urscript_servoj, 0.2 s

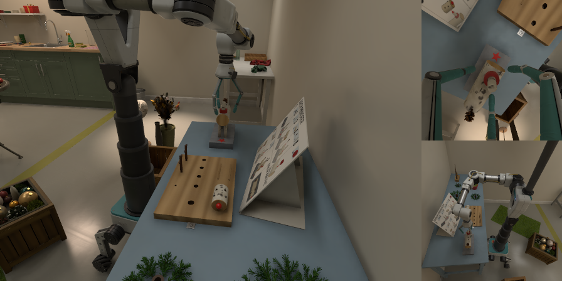R joints 88 5 -108 88 -90 72 74, 407 138 147, -2 1 -100, -99 -16 2, 82, tips 0 -48 200, 41 24 200, -41 24 200. Torso joints 484. Base. Camera 649 -829 511, -26 85 -46, 95 30 1
servoj([1.5411, 0.0790, -1.8870, 1.5329, -1.5726, 1.2484, 1.2929])
rq_move(135)
set_thumb([0.000, -0.048, 0.200])
set_index([0.041, 0.024, 0.200])
set_middle([-0.041, 0.024, 0.200])
set_torso([0.484])
set_base([0.000, 0.000, 0.0000])

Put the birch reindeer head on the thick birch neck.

servoj([1.5498, 0.0818, -1.8808, 1.5379, -1.5654, 1.2556, 1.2926])
set_thumb([0.000, -0.047, 0.199])
set_base([0.000, 0.000, 0.0002])
